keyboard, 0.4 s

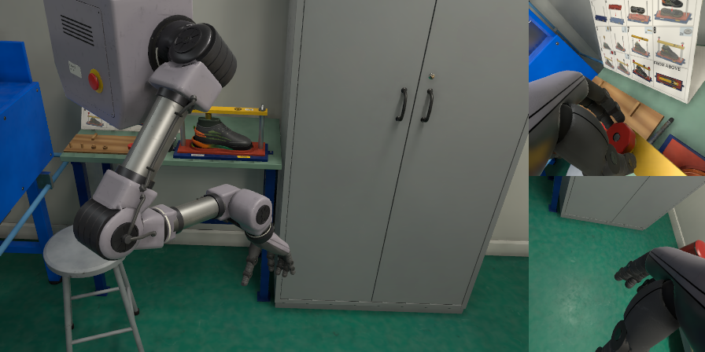R 25 809 883, -13 96 -26, 63 29 72, 96, tips 15 -12 123, 26 105 124, 5 106 125, -16 106 122, -40 102 103. L -288 702 1714, 1 100 1, 92 -1 -39, 39, tips 15 -20 124, 23 -74 126, 5 -74 125, -11 -40 66, -27 -38 59. Base. Camera 1691, 2 51 86, 100 -4 0

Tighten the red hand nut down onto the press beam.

L> a1 s1 q6 x22 thumb 0 -3 0 index 0 6 0 middle 0 5 0
